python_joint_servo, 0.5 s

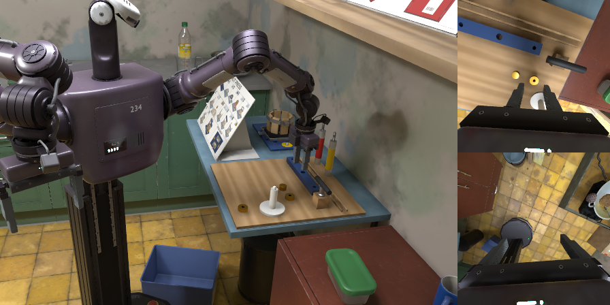R joints -5 143 24 108 -81 54 128, 405 -312 369, 0 0 -100, 0 -100 0, 110. L joints 129 8 111 108 53 28 45, 319 554 151, 0 1 -100, 96 -28 0, 40. Torso joints 750. Base. Camera 1098 -510 842, -65 61 -46, 66 75 5
right.servo_j([-0.094, 2.502, 0.426, 1.884, -1.408, 0.941, 2.229])
right.gripper.move(0.110)
left.servo_j([2.244, 0.142, 1.929, 1.884, 0.916, 0.487, 0.784])
left.gripper.move(0.040)
torso.move(0.750)
base.move(0.000, 0.000, 0.000)

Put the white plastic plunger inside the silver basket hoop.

right.servo_j([-0.095, 2.502, 0.427, 1.884, -1.408, 0.942, 2.229])
left.servo_j([2.215, -0.211, 2.010, 2.196, 0.973, 0.348, 0.346])
